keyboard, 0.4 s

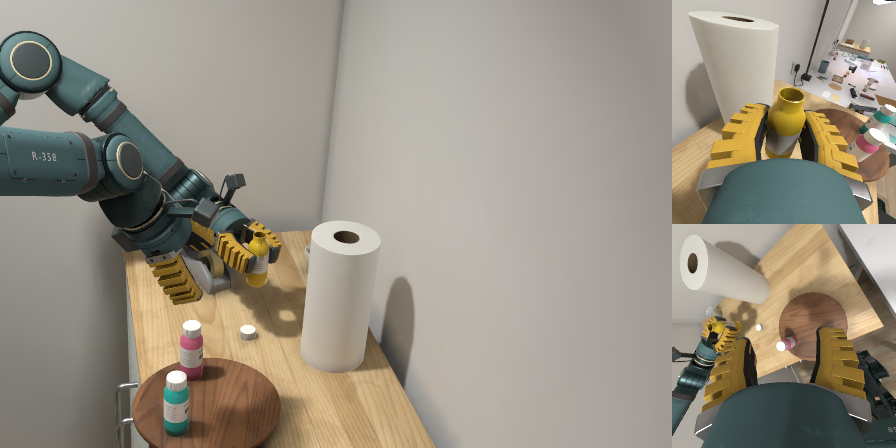R -129 546 867, 50 82 29, -6 37 -93, 62. L -60 663 1104, 70 20 -69, -70 1 -71, 31. Camera 1725, 5 47 88, 99 -10 0

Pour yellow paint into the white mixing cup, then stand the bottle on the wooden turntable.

R> x1 L> d4 f15 s84 k1 e16 x31
